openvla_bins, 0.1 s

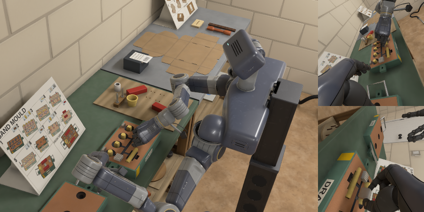R -96 152 1651, -59 36 73, -55 48 -68, 10, tips 15 29 124, 15 63 125, 6 45 63, -10 42 56, -22 42 51. L -198 241 1373, -5 67 74, -8 74 -67, 96, tips 15 12 123, 21 -106 124, 4 -106 125, -13 -107 122, -28 -104 102. Base. Camera 2109, 7 -79 -61

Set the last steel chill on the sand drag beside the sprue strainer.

129 137 125 128 128 128 0 128 128 128 128 128 128 128 128 128 128 128 128 128 128 128 128 128 128 128 128 128 255 128 128 128 128 128 128 128 128 128 128 128 128 128 128 128 128 128 128
